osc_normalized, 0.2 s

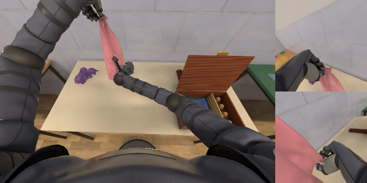R 669 98 213, 74 45 -50, 53 -85 0, 17, tips 15 28 124, 21 61 126, 4 60 125, -13 59 122, -28 63 109. L 667 176 517, 43 -10 -90, -66 -72 -24, 0, tips 13 -35 124, 19 -50 125, 2 -48 125, -12 -47 122, -28 -49 109. Base. Head 0 57. Camera 120 0 707, 54 0 -84, 0 -100 0

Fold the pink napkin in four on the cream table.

[0.000, 0.000, 0.000, 0.000, 0.000, 0.000, 0.82, 0.000, 0.015, 0.000, 0.000, -0.023, 0.000, 0.000, -0.020, 0.000, 0.000, -0.024, -0.003, 0.000, -0.022, 0.000, 0.000, 0.000, 0.000, 0.000, 0.000, 0.000, 1.00, 0.000, 0.000, 0.000, 0.000, 0.000, 0.000, 0.000, 0.000, 0.000, 0.000, 0.000, 0.000, 0.000, 0.000, 0.000, 0.000, 0.000, 0.000, 0.000, 0.000]
